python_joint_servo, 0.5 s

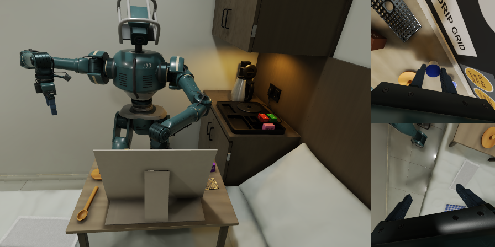R joints 114 75 -98 120 -77 100 -82, 361 -328 1056, 0 0 -100, 79 61 0, 110. L joints 76 25 -80 62 -104 89 89, 585 187 883, -1 2 -100, 80 -61 -2, 35. Torso joints 396. Base. Camera 1296 263 1494, -89 1 -45, -2 100 7
right.servo_j([1.993, 1.315, -1.716, 2.094, -1.345, 1.746, -1.435])
right.gripper.move(0.110)
left.servo_j([1.334, 0.435, -1.391, 1.076, -1.810, 1.553, 1.546])
left.gripper.move(0.035)
torso.move(0.396)
base.move(0.000, 0.000, 0.000)

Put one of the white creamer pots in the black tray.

left.servo_j([1.369, 0.771, -1.327, 1.499, -1.725, 1.681, 1.661])
left.gripper.move(0.034)
